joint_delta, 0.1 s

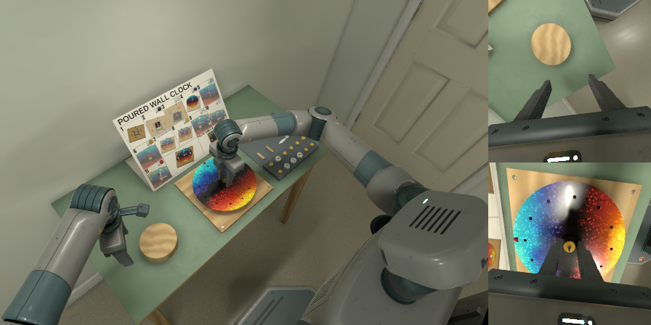R joints 73 29 -73 101 -104 101 163, 600 -118 41, 0 0 -100, -100 7 0, 32. L joints 106 49 -102 106 -80 87 -60, 586 286 155, 0 0 -100, -90 44 0, 80. Torso joints 650. Base. Camera 198 318 980, 35 -47 -81, -73 -68 8

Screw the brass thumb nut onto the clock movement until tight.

R500499500497500500499500 B500500500
